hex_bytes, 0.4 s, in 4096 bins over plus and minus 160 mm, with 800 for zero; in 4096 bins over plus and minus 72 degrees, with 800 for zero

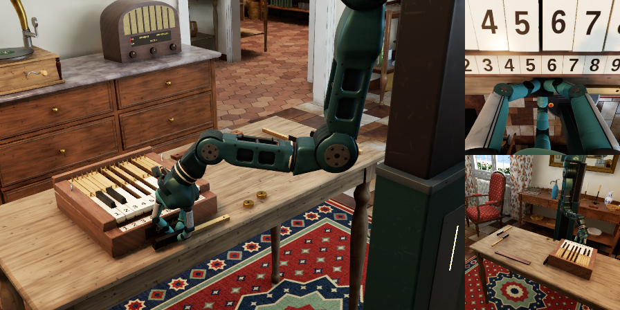R -153 651 1050, -11 99 13, 98 8 18, 12, tips 0 -13 151, 10 6 152, -16 9 153. Base. Camera 680, -1 40 92, 100 3 0

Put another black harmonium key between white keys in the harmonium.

83D7D5683800800800FFF800800800800800800800800800800800800
